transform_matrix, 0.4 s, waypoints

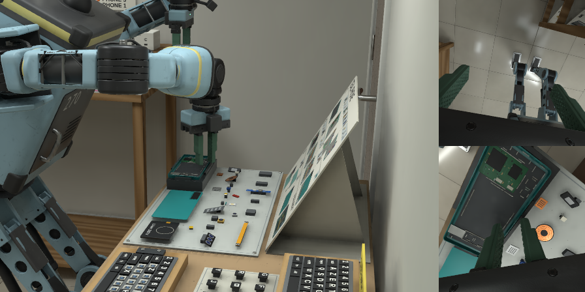R 467 -117 909, 0 0 -100, 71 71 0, 24. L 329 231 1104, 0 0 -100, 0 -100 0, 110. Base. Camera 757 -1616 1405, -16 94 -29, 98 17 1
right matrix: -0.707 0.707 0.000 0.467 0.707 0.707 -0.001 -0.117 -0.001 0.000 -1.000 0.909; gripper: 0.024
left matrix: 1.000 0.000 -0.001 0.329 0.000 -1.000 0.000 0.231 -0.001 0.000 -1.000 1.104; gripper: 0.110
base: 0.000 0.000 0.000

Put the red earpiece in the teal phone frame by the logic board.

right matrix: -0.065 0.998 -0.004 0.512 0.998 0.065 -0.005 -0.171 -0.005 -0.005 -1.000 0.908
left matrix: 1.000 0.000 -0.001 0.329 0.000 -1.000 0.000 0.231 -0.001 0.000 -1.000 1.105
